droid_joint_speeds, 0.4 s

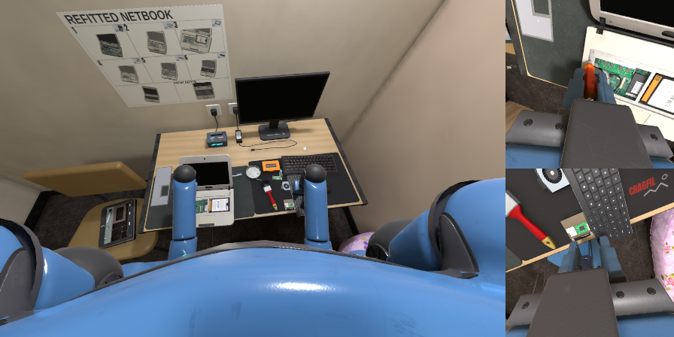R joints 6 -11 121 0 -111 5, 357 -243 859, 0 0 -100, -18 -98 0, 30. L joints 0 -5 112 -20 -106 -7, 404 287 855, 1 32 -95, -2 -95 -32, 20. Torso joints 705. Base. Head -5 60. Camera 96 -5 1614, 49 -4 -87, -8 -100 0

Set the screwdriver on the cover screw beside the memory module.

[0.00, 0.00, 0.00, 0.00, 0.00, 0.00, 0.69, 0.11, 0.02, 0.02, 0.14, -0.03, -0.08, 1.00, 0.000, 0.000, 0.000, 0.000, 0.00, 0.00]
